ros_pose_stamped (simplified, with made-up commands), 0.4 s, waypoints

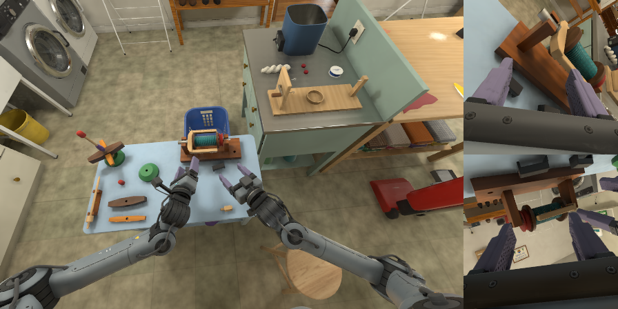R 442 -63 934, 84 38 -38, -37 92 11, 72. L 514 92 917, 89 -20 -41, 9 -81 58, 72. Base. Camera 220 -14 1565, 42 -10 -90, -22 -97 0
right_pose: {position: {x: 0.4423, y: -0.0630, z: 0.9339}, orientation: {x: -0.126, y: 0.822, z: 0.151, w: 0.535}}
right_gripper: {position: 0.0718}
left_pose: {position: {x: 0.5143, y: 0.0922, z: 0.9167}, orientation: {x: 0.815, y: 0.198, z: 0.489, w: 0.240}}
left_gripper: {position: 0.0724}
base: {forward: 0.0000, left: 0.0000, turn_left: 0.000}

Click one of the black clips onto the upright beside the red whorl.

right_pose: {position: {x: 0.4518, y: -0.0581, z: 0.9237}, orientation: {x: -0.428, y: 0.738, z: -0.089, w: 0.514}}
left_pose: {position: {x: 0.5043, y: 0.1002, z: 0.8873}, orientation: {x: 0.896, y: -0.059, z: 0.433, w: 0.081}}
base: {forward: 0.0000, left: 0.0001, turn_left: 0.000}
